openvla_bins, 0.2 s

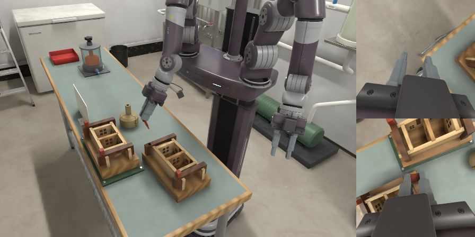R -127 -12 1003, -46 82 34, -34 -51 79, 17. L 325 110 839, -17 97 15, -95 -21 24, 34. Base. Camera 782, 3 -81 -58

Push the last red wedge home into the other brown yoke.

139 137 114 138 87 143 0 128 128 128 128 128 128 92 128 128 128
